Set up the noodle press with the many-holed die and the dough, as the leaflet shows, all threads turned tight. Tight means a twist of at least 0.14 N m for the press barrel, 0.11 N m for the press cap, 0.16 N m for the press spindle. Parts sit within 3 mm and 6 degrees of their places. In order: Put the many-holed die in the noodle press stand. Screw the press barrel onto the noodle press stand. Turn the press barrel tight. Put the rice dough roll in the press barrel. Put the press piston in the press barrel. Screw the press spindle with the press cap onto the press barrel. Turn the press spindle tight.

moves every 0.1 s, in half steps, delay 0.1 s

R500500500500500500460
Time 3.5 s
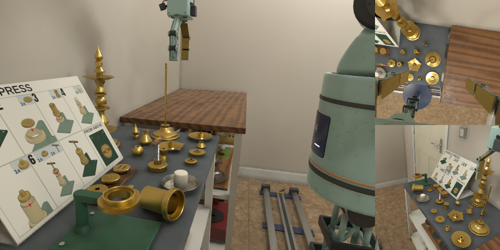C515 R492508523500600500521500598176e551330480

R508504489500498500460
R521510469500494500460
R532518439500488500460
R537526412500482500460
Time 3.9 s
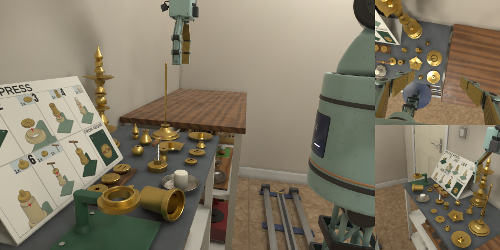C515 R494509518500600500518500598142e552330479

R528532393500474500460
R515532381500468500460
R497534378498464499460
R485536378497460498464
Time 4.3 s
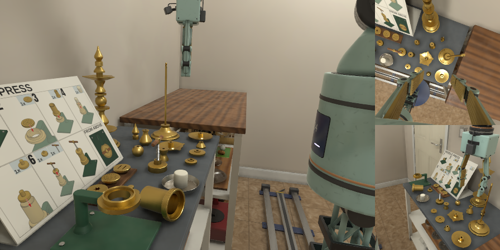C515 R499516495499600502498498600087e550327470

R474536382496458499500
R467536382496458499500
R461534383496458499500
R451538385496456499500
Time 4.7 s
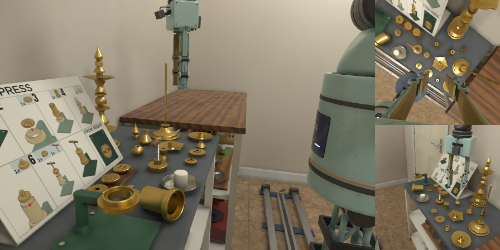C515 R493523471500600502468498595058e540330457

R446540389494456501500
R445540390494458501500
R441540392494458501500
R440544394494460501500
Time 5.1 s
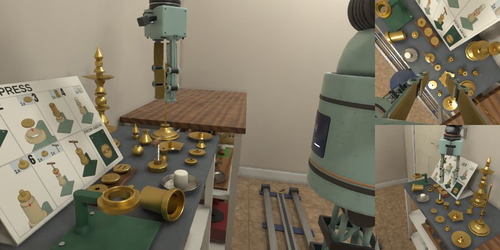C515 R482531448501600502441499581058e527337442

R436548396495462504500
R436550399495462504500
R434554402496464502500
R431562405496468502500
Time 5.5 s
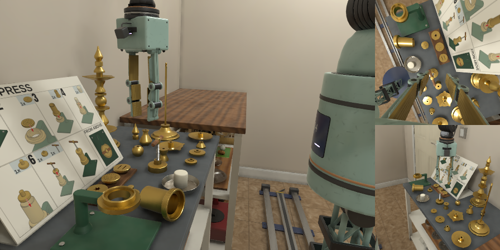C515 R469541427501600502421500561058e515346428

R437570412496472502500
R440576420495474504500
R450578437495478504500
R464576458496484505500
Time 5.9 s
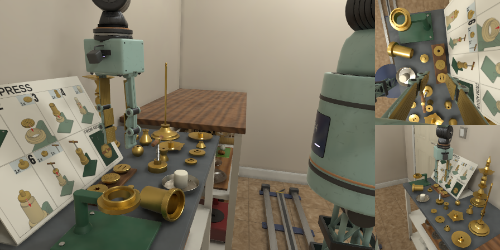C515 R457556409502600502410501543058e502360414

R478564476496490505500
R488548489
R494530498
R499512502498500503500
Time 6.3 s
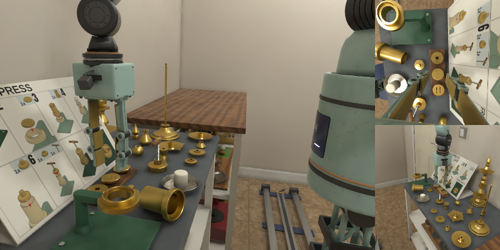C515 R453568404501600501407501538058e493372409

hold
hold
R500504500
R500518500
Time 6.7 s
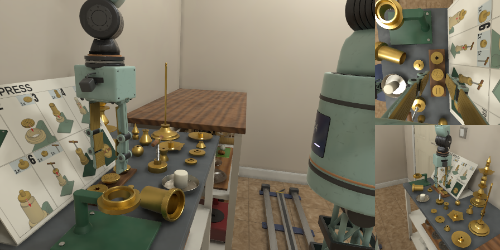C515 R453569405500600500407500537058e492373410

R500532500
R497534500
R497526500
R500514500
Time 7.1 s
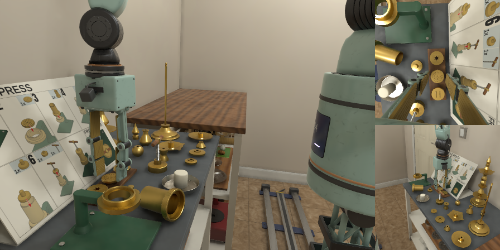C515 R453575405500600500407500537058e490378410

hold
hold
hold
R500500500500500500484
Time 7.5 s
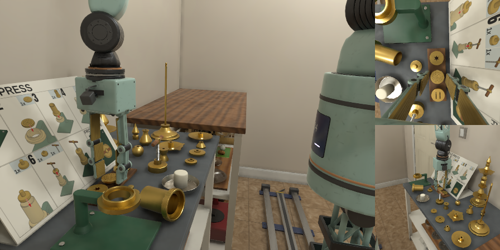C515 R453576405500600500407500537058e489379410

hold
hold
hold
hold
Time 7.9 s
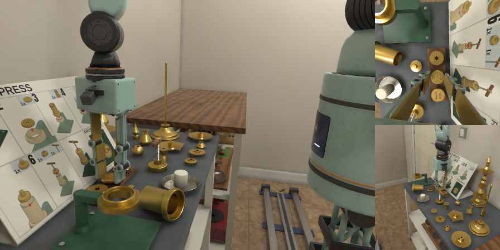C515 R453576405500600500407500537047e489379410

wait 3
R500476500
R501448498
R504412491500498500500
R506394479500496500500
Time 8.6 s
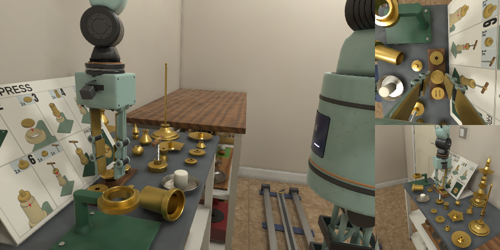C515 R453571405500600500407500537047e491375410

R515388461501492498500
R524396443500490497500
R532418419500486497500
R538442401500482497500
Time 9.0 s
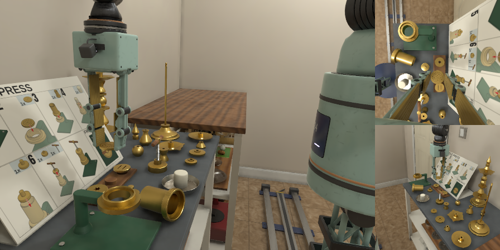C515 R456549397499600500406499533047e506357406

R543474387500480497500
R547498382500480497500
R547520385498480499500
R544534393497480498500
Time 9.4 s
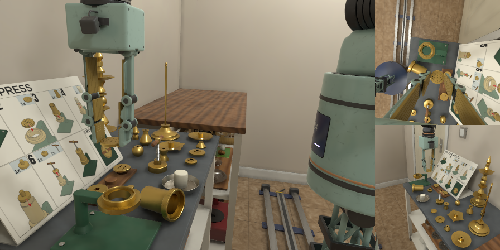C515 R464541375499600501402499520047e515352391

R536544409497482498500
R528546431497488498500
R517542458496492499500
R509534479
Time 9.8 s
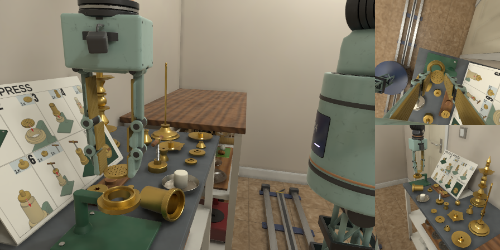C515 R472549356500600502400500508047e516357375

R503520492
hold
hold
hold
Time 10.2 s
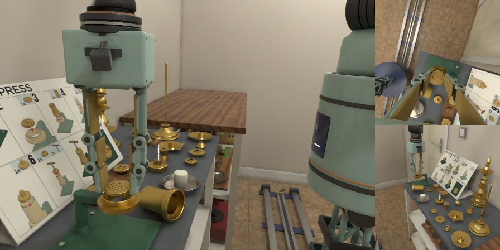C515 R473554353500600500400500506047e514360373

R499510502
R499518502
R499516502
hold
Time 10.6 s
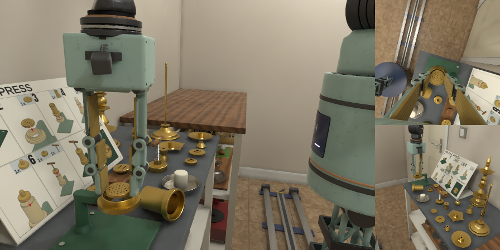C515 R473556353500600500400500506047e513362373

hold
hold
hold
hold
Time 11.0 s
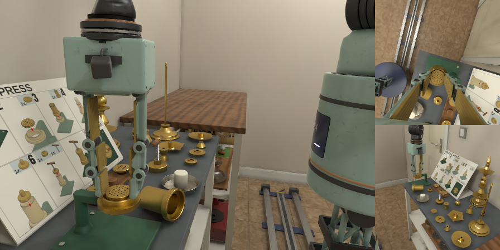C515 R473556353500600500400500506047e512362373

hold
hold
R500500500500500500515
hold
hold
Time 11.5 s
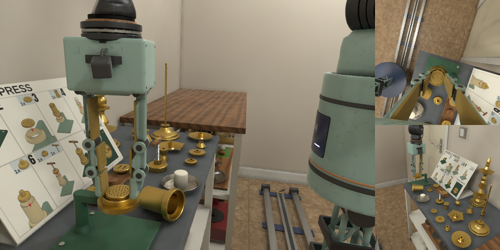C515 R473556353500600500400500506047e512362373

hold
hold
hold
R503486502501514496500
R507472508502530491500
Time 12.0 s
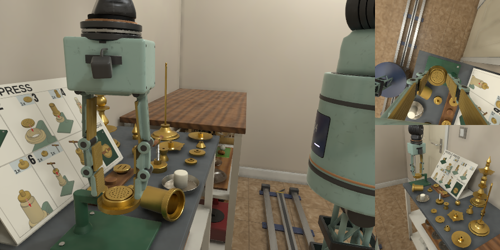C515 R473556353500600500400500506062e512362373

R513470522503554482500
R521482536505574476500
R524496541507586470500
R527502541509590469500
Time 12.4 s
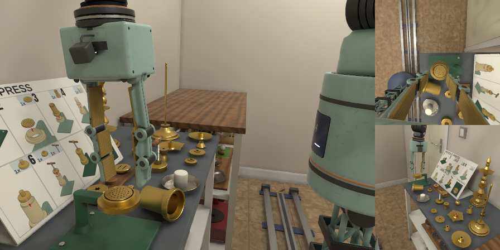C515 R475551357511599500410509541062e512360377

R522508537510590467500
R522512537511588466500
R521512536512588464500
R523516535512588464500
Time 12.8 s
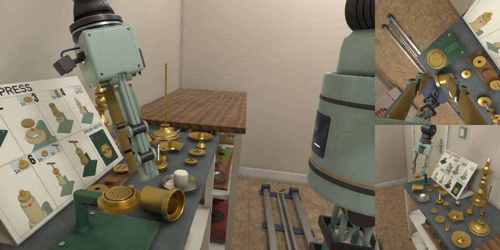C515 R481552365531595493458520588062e503366387

R522518534513586462500
R522522534515580464500
R519524532513568467500
R518522526511556473500
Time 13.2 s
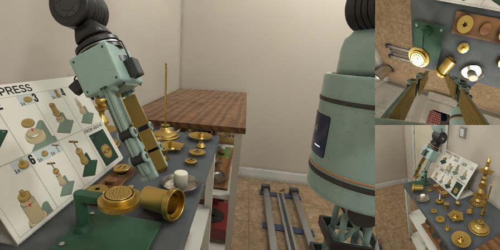C515 R485556372546586478523512597062e493375400

R510522517507538480500
R506522509505522486500
R502514504504510495500
hold
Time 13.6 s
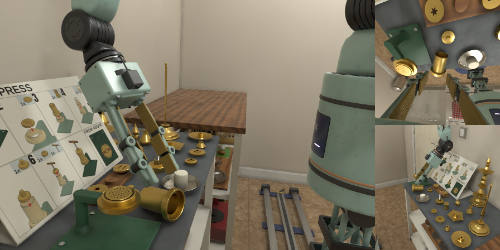C515 R488560376551580468552501585062e487382409

hold
R500500500500500500500
hold
R500504500
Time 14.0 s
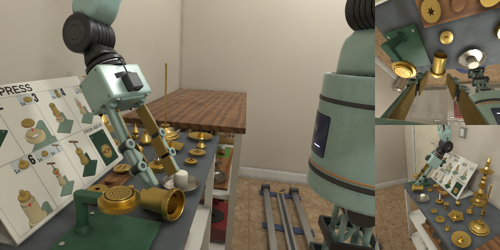C515 R488561377551580468554500584062e486383409

R500522500
R500544500
R500558500
R500560500
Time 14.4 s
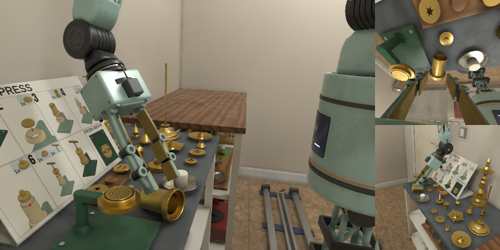C515 R488566377551580468554500584062e484387409

R500548500
R500534500
R500516500
hold
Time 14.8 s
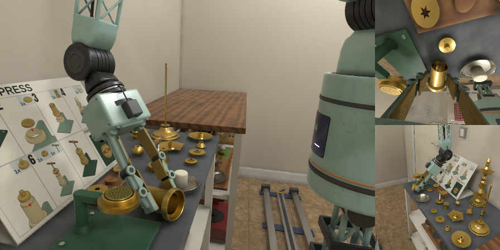C515 R488576377551579468553500585062e479396409

hold
hold
R500500500500502500460
R500500500500500500460
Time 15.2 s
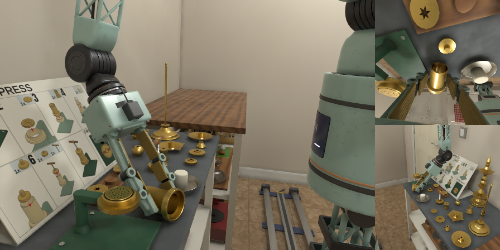C515 R488576377551580468554500584062e479396408

R500500500500500500460
hold
R500500500500500500460
R500500500500500500490
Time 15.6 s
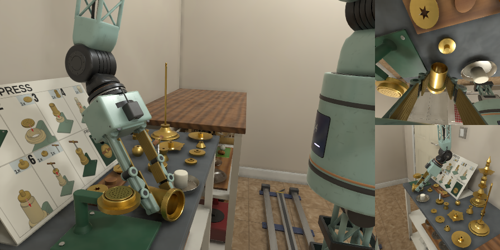C515 R488576376551580468554500584050e479396408

R500500500500500500490
R500500500500500500490
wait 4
R500482500495496504500
R500462500486488505500
R500446500472474511500
R497442498460462517500
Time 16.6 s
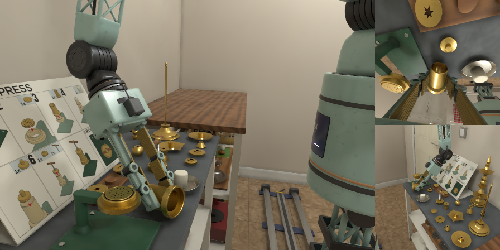C515 R488573376550580466551505586050e481393409

R495442496451456521500
R495448496449454524500
R493454492448454529500
R494456491447456530500
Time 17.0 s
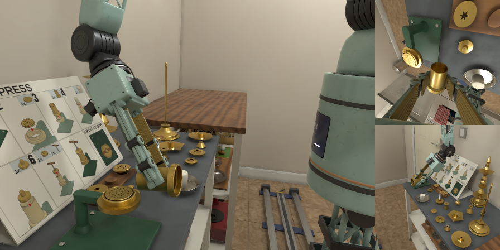C515 R487562376549576457519539590050e484386416

R493458490449456531500
R490460490449456534500
R488462486449458537500
R486464485450458540500
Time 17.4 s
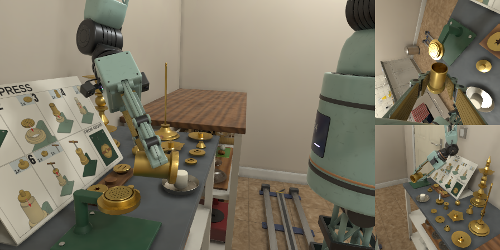C515 R486553373547570446478569569050e485383421

R486466482450458543500
R483468480451460545500
R481474475451462548500
R478478473451462548500
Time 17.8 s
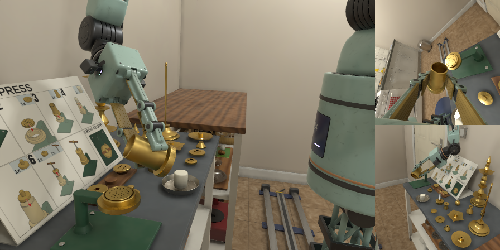C515 R483546369544563437439573530050e486382424

R475484471451462551500
R471490468453462552500
R471498465454464553500
R471508465457468553500
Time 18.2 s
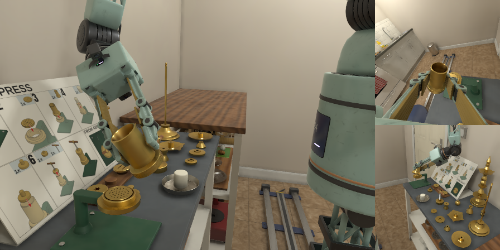C515 R477542363541556428413547487050e484384425

R477518470462472547500
R481526478470480540500
R490526487482488527500
R496522495490494517500
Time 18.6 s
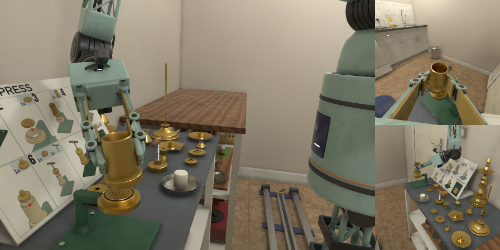C515 R472546357540550423409509459050e480392423

R498512499
hold
hold
hold
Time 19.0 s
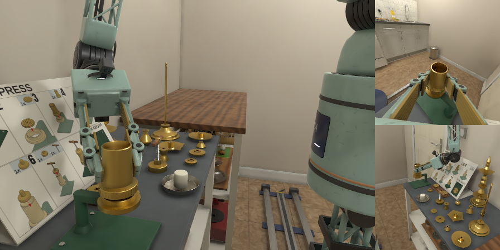C515 R471549356538550422410500456050e478395423

R500500500
R502504501
R502508501
R500510500
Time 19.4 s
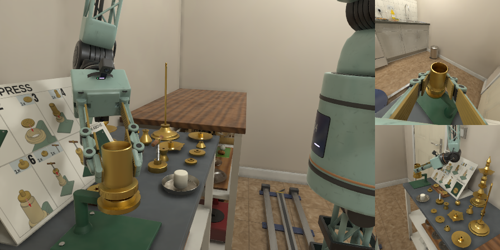C515 R472549356538550422410500456050e478396423

R500510500
R500510500
R500510503500498500500
R500498500500500500500
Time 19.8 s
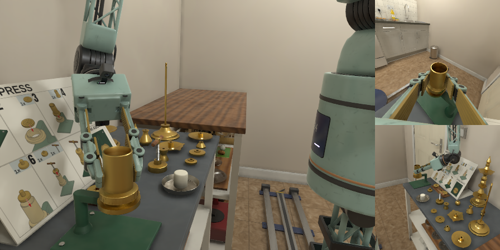C515 R472551356538549422410500457051e477398423

hold
hold
hold
hold
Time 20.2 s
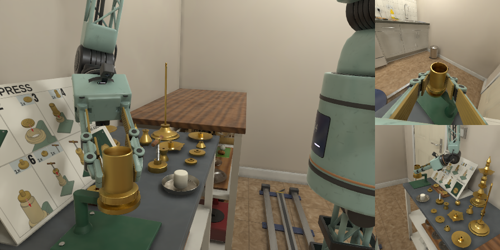C515 R472551356537550422410500457051e478397423

hold
R500500500500500500514
R500500500500498500500
hold
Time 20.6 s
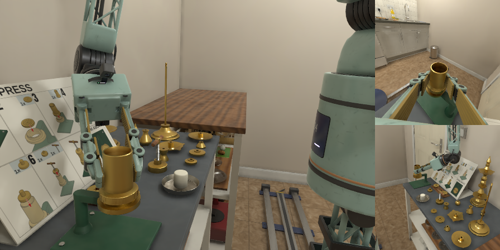C515 R472551356538550422410500456056e478397423

hold
hold
R498496499511486506500
R498492496522468514500
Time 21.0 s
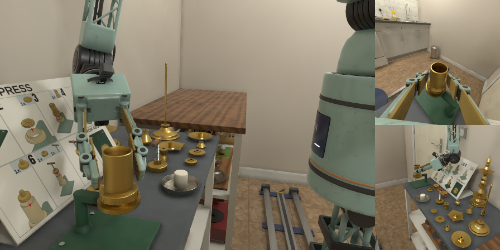C515 R472552356539550423411500455065e477398423

R499486492533446525500
R500486493542432534500
R499484492543424545500
R500484490539420555500
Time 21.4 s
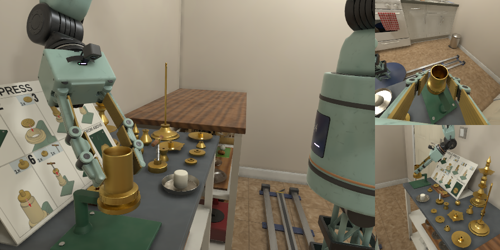C515 R472549355551573455435499424065e485387407

R502484491532420560500
R503482492523420563500
R504482495514424561500
R505486496506432558500
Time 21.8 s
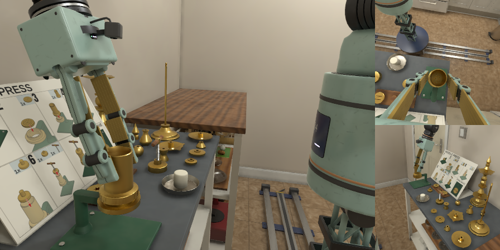C515 R472546354529596494486498401065e503367383

R507490498503446545500
R506492499500462533500
R501496498500478517500
hold
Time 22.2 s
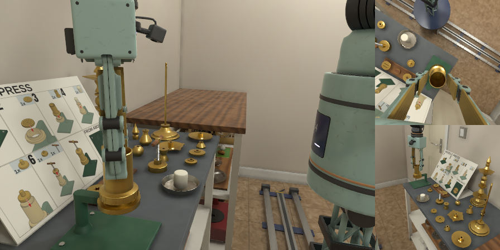C515 R473544353501600500521500402065e518354377

hold
hold
R500500500500500500460
R500500500500500500460
R500500500500500500460
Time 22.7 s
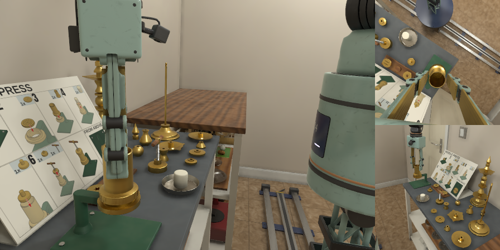C515 R473544353500600500523500403065e520353376

R500500500500500500460
R500500500500500500460
R500500500500500500490
R500500500500500500490
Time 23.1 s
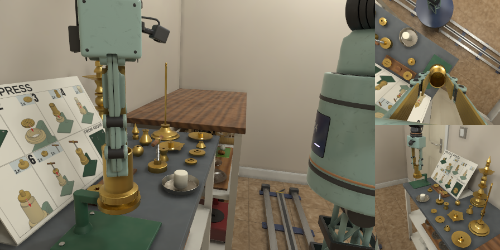C515 R473544353500600500523500403050e520353376

R500500500500508500490
R501502498500520500500
R501502498500542500500
R500502500500564500500
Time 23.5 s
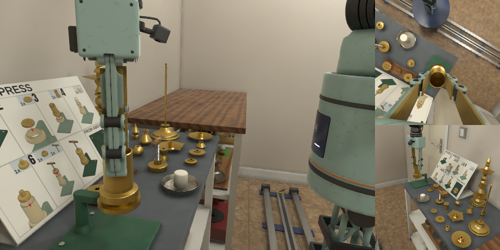C515 R473544353500600500513500401050e520353376

R500502500500578500500
R500502500500582500500
R501502498500584500500
R501502498500584500500
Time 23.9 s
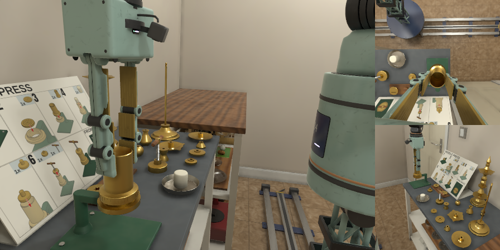C515 R473544353500600500458500409050e520353376

R501502498500582500500
R500502500500580500500
R500502500500582500500
R500502500500582500500
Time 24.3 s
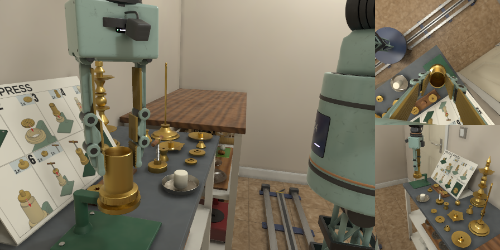C515 R473544353500600501414500450050e520353376

R501502498499582502500
R501502498499582502500
R501502498500582500500
R500502500498582499500
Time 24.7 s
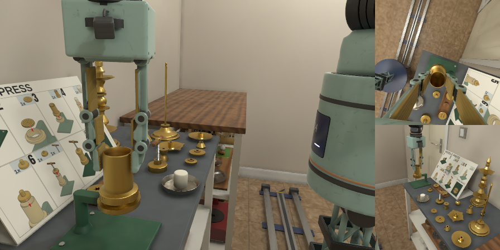C515 R473544353500600501400500508050e520353376

R500502500498582499500
R500502500498582499500
R501502498500582500500
R501502498500582500500
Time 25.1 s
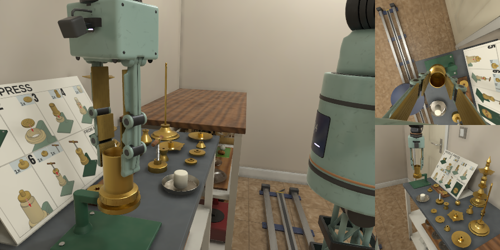C515 R473544353500600500423500564050e519353376

R501502498500582500500
R500502500500582500500
R500502500500582500500
R500502500500582500500
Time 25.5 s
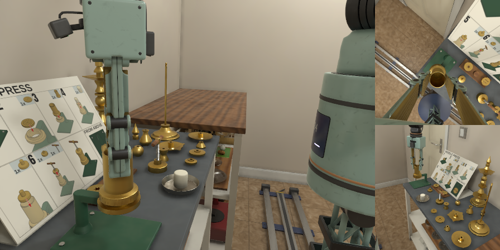C515 R473544353500600500473500596050e519353376

R500502500498582499500
R500502500498582499500
R500502500500582500500
R501502498499582502500
